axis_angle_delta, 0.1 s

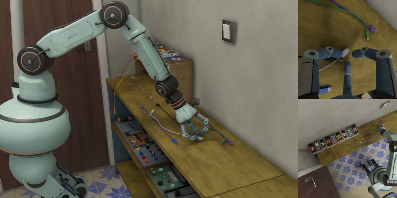R 531 -358 783, 39 -37 -84, -28 -92 27, 26, tips 0 -21 133, 18 10 133, -18 10 133. Base. Camera -159 -1419 1460, 37 85 -37, 91 -42 -5

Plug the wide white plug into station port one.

position: 0.7 -0.3 -1.1; rotation: -0.63 -0.61 0.48 0.1; gripper: 2.6; thumb: 0.0 0.0 0.0; index: 0.0 0.0 0.0; middle: 0.0 0.0 0.0
base: 0.0 0.0 0.0
